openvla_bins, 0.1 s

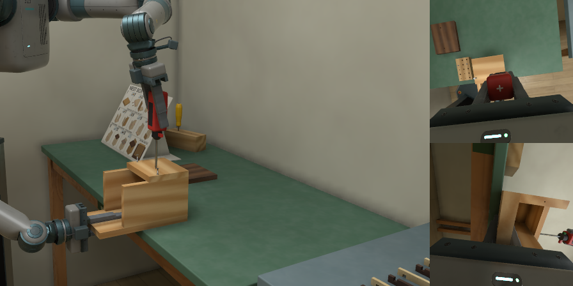R -262 222 1493, 85 -10 52, 3 -97 -24, 18. L -152 -60 1409, 17 91 38, 54 23 -81, 42. Base. Camera 599, 3 -97 -25

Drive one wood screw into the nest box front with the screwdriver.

128 128 128 128 128 128 0 128 126 128 128 128 128 62 128 128 128
